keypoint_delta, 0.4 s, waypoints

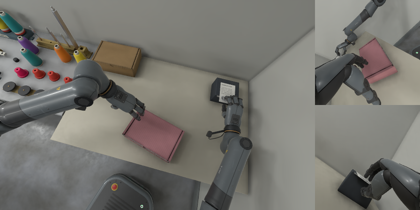R 370 620 277, 20 61 76, 15 -79 59, 29, tips 17 24 124, 26 70 125, 6 70 125, -15 70 121. L -101 556 202, -6 100 8, -94 -8 32, 96, tips 17 13 121, 29 -106 123, 6 -107 125, -18 -107 121. Base. Camera 695, 5 92 39, 100 -5 0

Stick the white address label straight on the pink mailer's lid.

R500500508499504497501497502t500500500i500500500m500500500r500501500 L500500499500500501500500501t500500500i500500500m500500500r500500500 B500500500
